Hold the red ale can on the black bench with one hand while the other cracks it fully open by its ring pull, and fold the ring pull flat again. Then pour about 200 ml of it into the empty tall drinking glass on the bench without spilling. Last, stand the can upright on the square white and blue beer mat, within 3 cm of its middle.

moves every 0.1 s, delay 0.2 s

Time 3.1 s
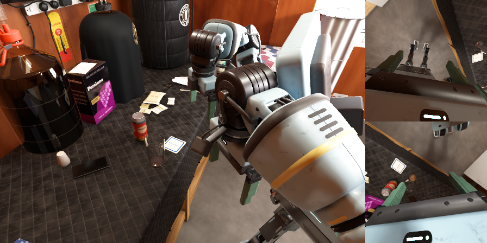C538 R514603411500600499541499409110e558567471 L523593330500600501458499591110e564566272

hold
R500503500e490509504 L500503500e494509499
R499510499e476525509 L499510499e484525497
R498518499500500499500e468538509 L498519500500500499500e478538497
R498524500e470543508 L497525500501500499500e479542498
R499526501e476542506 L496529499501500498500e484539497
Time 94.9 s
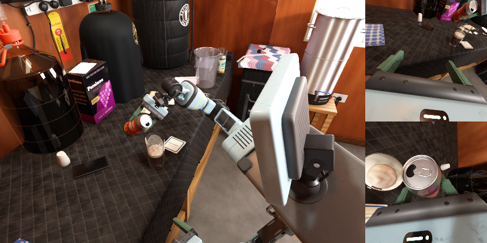C538 R450647442434564461429430504063e541660488 L481657331438537569574500567109e560661236

hold
hold
hold
hold
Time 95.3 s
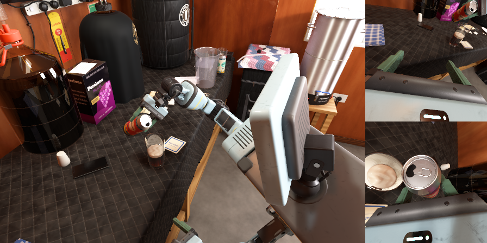C538 R450647442434564461429430504063e541660488 L481657331438537569574500567109e560661236

hold
hold
R496497504498501498500
R492495509497501496500
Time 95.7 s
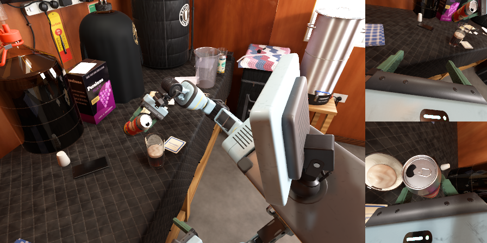C538 R450647442434564461429430504063e541660488 L481657331438537569574500567109e560661236

R490496516495502493500
R491497521493503490500
R497499523491503488500
R504501523491503488500
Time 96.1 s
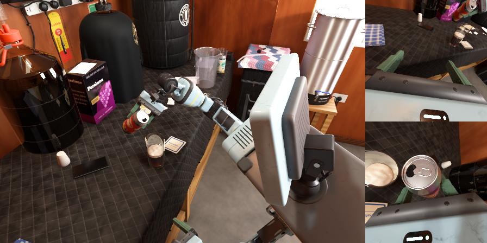C538 R447645447439567459424436510063e539657487 L481657331438537569574500567109e560661236

R510503521491503488500
R514505518491503487500
R518507515490502487500
R521507512490502487500
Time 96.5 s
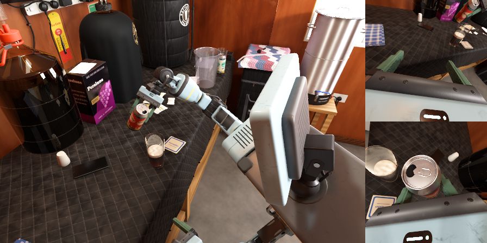C538 R450646456449571451414453521063e537655487 L481657331438537569574500567109e560661236

R523508510490502487500e509506502
R524508507490502487500e510507502
R525508504490502488500e510508502
R526508503490502488500
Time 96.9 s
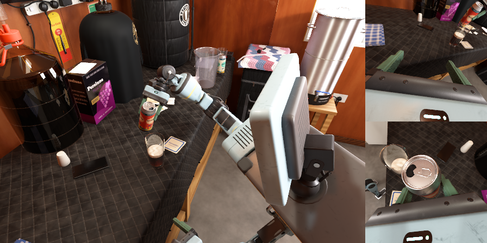C538 R459649461462571441408475529063e540657488 L481657331438537569574500567109e560661236

R528509502491501489500
R530511501492501490500
R531514500495502494500e526515502
R530518500498502498500e536513503
